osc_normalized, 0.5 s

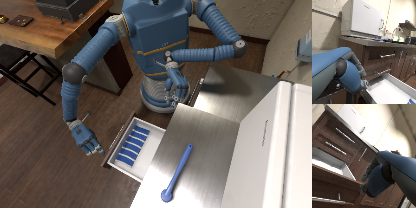R 638 -668 136, 63 26 -73, 67 28 69, 3, tips 27 54 198, 29 96 200, 10 70 120, -18 65 106. L 558 -131 278, 52 -51 -69, -84 -43 -32, 4, tips 26 -54 198, 29 -96 200, 11 -70 120, -18 -65 106. Camera 1013 -290 1109, -50 7 -86, 33 94 -11

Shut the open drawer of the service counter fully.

[0.035, -0.047, -0.441, 0.021, -0.087, -0.049, 0.95, 0.000, 0.000, 0.000, 0.000, 0.000, 0.000, 0.000, 0.000, 0.000, 0.000, 0.000, 0.000, 0.002, 0.000, -0.002, 0.000, 0.000, 0.000, 0.95, 0.000, 0.000, 0.000, 0.000, 0.000, 0.000, 0.000, 0.000, 0.000, 0.000, 0.000, 0.000]
